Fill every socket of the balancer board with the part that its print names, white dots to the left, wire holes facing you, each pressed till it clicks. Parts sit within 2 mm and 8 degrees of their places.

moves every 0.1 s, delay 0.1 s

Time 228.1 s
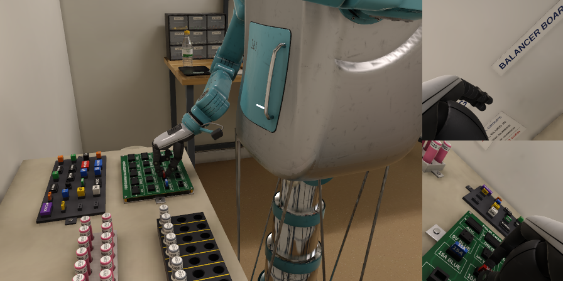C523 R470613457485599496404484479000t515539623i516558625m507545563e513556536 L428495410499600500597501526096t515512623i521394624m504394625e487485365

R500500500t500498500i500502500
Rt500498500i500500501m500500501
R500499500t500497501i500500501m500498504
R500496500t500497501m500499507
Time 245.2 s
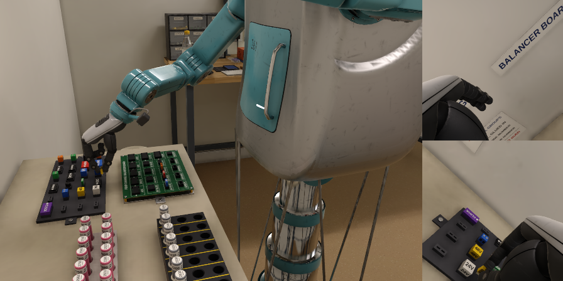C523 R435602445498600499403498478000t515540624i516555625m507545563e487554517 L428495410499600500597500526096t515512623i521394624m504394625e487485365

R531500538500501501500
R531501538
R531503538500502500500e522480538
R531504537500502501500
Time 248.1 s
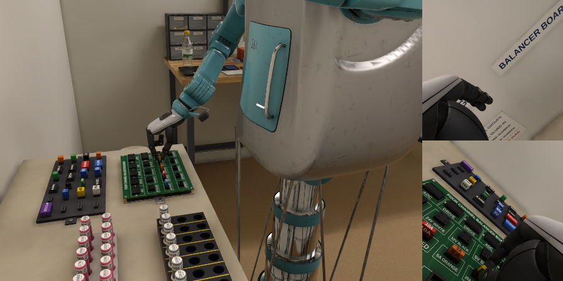C523 R464611479491600497403490479000t515541623i516555625m507545564e512538551 L428495410499600500597501526096t515512623i521394624m504394625e487485365

R503508501500500503500
R503508501500500502500t505527487
R502508501
hold
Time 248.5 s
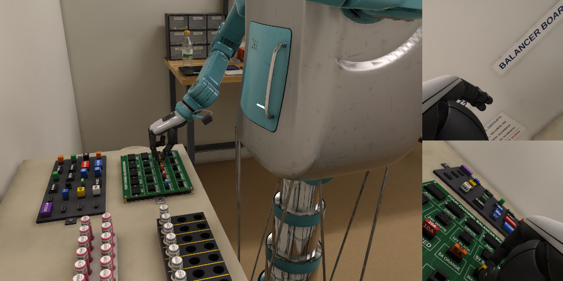C523 R464612479486599497403486478000t515542623i516555625m507545563e514539551 L428495410499600500597501526096t515512623i521394624m504394625e487485365

hold
Rt505531483i507468481
R501507502500500500500t506534481i508465479
R502509502t506535480i508464478
R502510502500500500500
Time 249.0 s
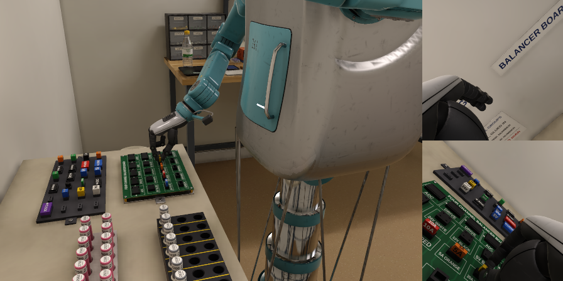C523 R464612479485599496404485478000t515542623i516555625m507545563e514539551 L428495410499600500597501526096t515512623i521394624m504394625e487485365

R503511502500500500500
R503512502500501500500
hold
hold
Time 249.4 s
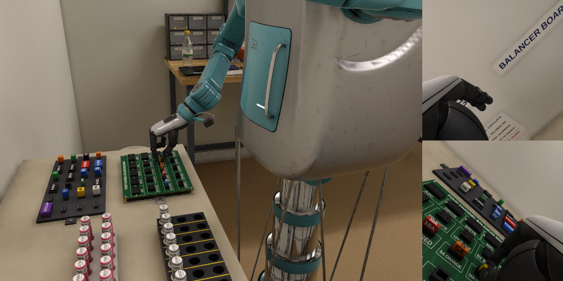C523 R464613480483598496404483479000t515543623i516556625m507545563e515540551 L428495410499600500597501526096t515512623i521394624m504394625e487485365

R501504501
R500500500
R499500500
Rt505535479
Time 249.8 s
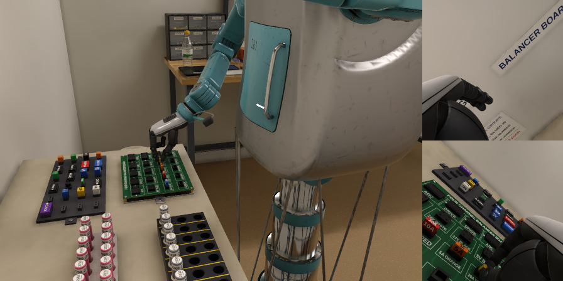C523 R464613480484599496404484479000t515543623i516556625m507545563e515539551 L427495410499600500597501526096t515512623i521394624m504394625e487485365

hold
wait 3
Rt503519491i504480491
R500500500t500499500i500499500
Ri500501500
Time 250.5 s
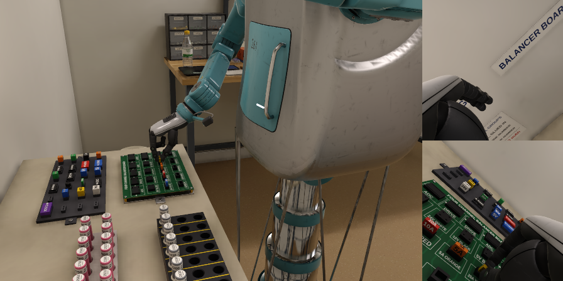C523 R464613479484599496404484479000t515543623i516556625m507545563e515539551 L428495410499600500597501526096t515512623i521394624m504394625e487485365

Rt500499500i500501500
Rt500499500i500502500
Rt500498500i500502500
Rt500491500i499507499m500498503
Rt500490500m500497505
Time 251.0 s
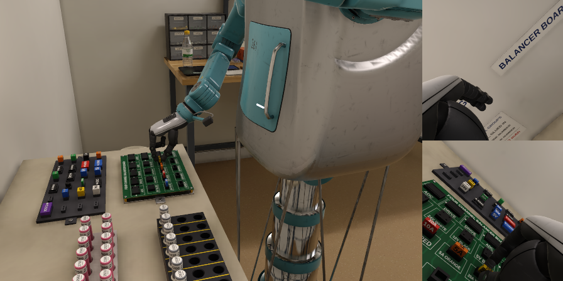C523 R464613480484599496404484479000t515539624i516559626m507545563e515539551 L428495410499600500597501526096t515512623i521394624m504394625e487485365

Rt500492501i499504500m499499507
Rm499500504
Rm500500503
R500499500m500500502
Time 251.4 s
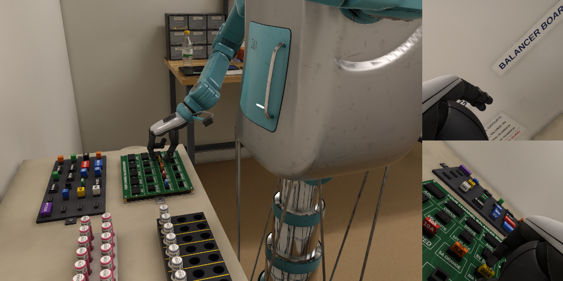C523 R464613480484599496404484479009t515530624i515565625m506543569e515539551 L428495410499600500597501526096t515512623i521394624m504394625e487485365

R500496500m500500502
R500493500m500500502
R500492500m500500502e495494503
R500493500m500500502
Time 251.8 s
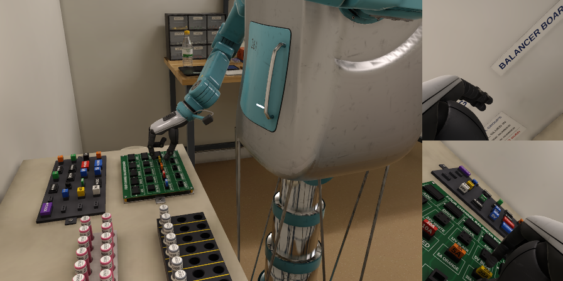C523 R464611480484599496404484479009t515530625i515565625m506543571e514539552 L428495410499600500597501526096t515512623i521394624m504394625e487485365

R493491498
R482488494500499499500m500501502
R469487490501499498500
R457490486501499497500
